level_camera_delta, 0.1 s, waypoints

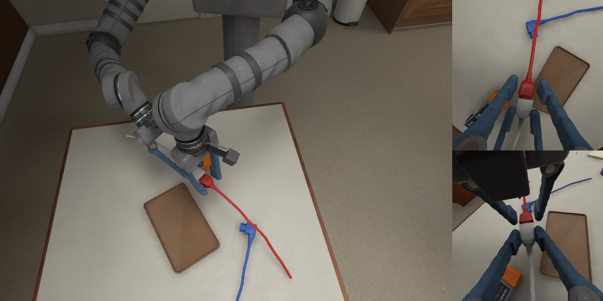R -107 604 316, 59 64 -50, -64 0 -77, 26. L -64 607 280, 12 99 -11, -64 -1 -77, 38. Camera 763, -3 85 52, 100 3 0

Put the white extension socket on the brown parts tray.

R499500500501500501475 L500500499500500500500
